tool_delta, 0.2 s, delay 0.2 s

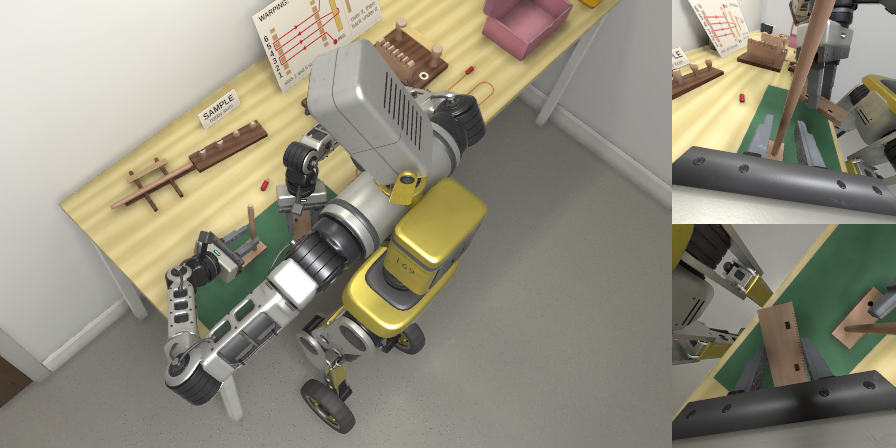R 12 1464 742, 5 94 -34, -99 0 -15, 46. L -114 1455 709, 63 31 71, 74 0 -67, 30. Base. Camera 1557, 6 89 46, 100 -6 0

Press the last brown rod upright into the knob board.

R500500500500500500489 L501459471514484454500 B500500500
